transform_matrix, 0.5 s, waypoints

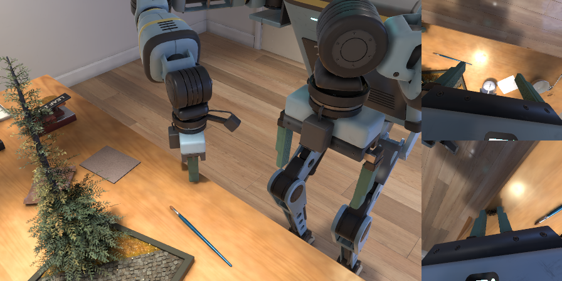R 526 -124 12, 0 0 -100, 64 77 0, 24. L 557 171 202, 0 0 -100, 0 100 0, 110. Camera 953 338 577, -57 -55 -61, -69 73 -1
right matrix: -0.769 0.639 -0.004 0.526 0.639 0.769 0.004 -0.124 0.005 0.000 -1.000 0.012; gripper: 0.024
left matrix: -1.000 -0.001 0.001 0.557 -0.001 1.000 0.000 0.171 -0.001 0.000 -1.000 0.202; gripper: 0.110

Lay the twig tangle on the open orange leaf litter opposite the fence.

right matrix: -0.769 0.639 -0.010 0.526 0.639 0.769 0.009 -0.124 0.013 0.001 -1.000 0.010; gripper: 0.019
left matrix: -1.000 -0.001 0.001 0.558 -0.001 1.000 0.000 0.171 -0.001 0.000 -1.000 0.202
